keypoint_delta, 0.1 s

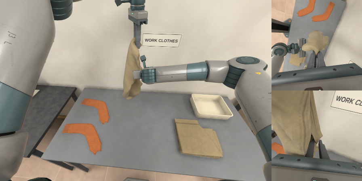R 30 441 620, -13 53 84, 99 0 16, 18. L 7 246 601, 0 100 0, -38 0 93, 6. Base. Head 6 45. Camera 1658, 0 71 71, 100 0 0

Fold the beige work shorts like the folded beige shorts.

R500500500 L500499500501500495498500504 B500500500
